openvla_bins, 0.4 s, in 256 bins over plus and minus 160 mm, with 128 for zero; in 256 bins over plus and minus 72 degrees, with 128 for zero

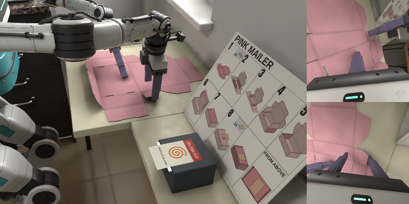R -6 -53 1047, -7 66 74, 27 73 -63, 81. L -111 -105 1143, 33 94 -11, 6 -14 -99, 0. Base. Camera 607, 1 -81 -59

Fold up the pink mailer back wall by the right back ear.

127 108 130 111 129 126 32 128 128 128 128 128 128 0 128 128 128
